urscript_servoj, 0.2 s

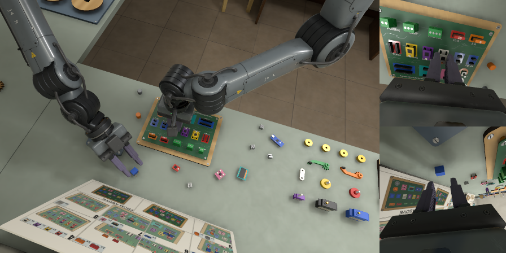R joints 36 40 -88 79 -12 2 41, 438 -101 47, 29 64 -71, -91 42 0, 34. L joints 7 6 -52 83 -49 -78 -80, 273 -29 42, 1 0 -100, 0 -100 0, 15. Torso joints 625. Base. Camera 595 62 703, -45 -6 -89, -29 95 8
servoj([0.6235, 0.6895, -1.5346, 1.3724, -0.2101, 0.0278, 0.7164]) # right
rq_move(164) # right
servoj([0.1276, 0.1038, -0.9080, 1.4448, -0.8468, -1.3671, -1.3988]) # left
rq_move(216) # left
set_torso([0.625])
set_base([0.000, 0.000, 0.0000])

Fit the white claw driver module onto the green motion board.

servoj([0.1367, 0.1111, -0.9274, 1.4316, -0.8307, -1.3485, -1.3976]) # left
rq_move(255) # left
